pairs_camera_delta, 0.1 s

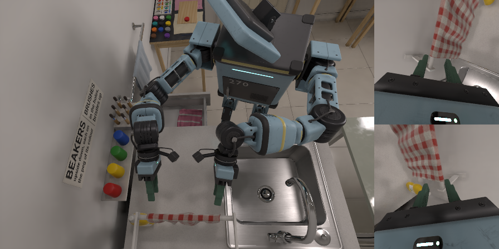R -111 225 688, 6 97 22, -9 23 -97, 40. L 96 229 666, -13 96 26, 8 -25 96, 41. Base. Camera 1975, -11 -44 -89

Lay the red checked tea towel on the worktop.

R: position x=-5 y=+3 z=-3 rotation rx=-0.3 ry=+0.0 rz=+0.2 | L: position x=-4 y=+4 z=-3 rotation rx=-0.4 ry=+0.4 rz=+0.4 | base forward=+0 left=+0 turn_left=+0.0
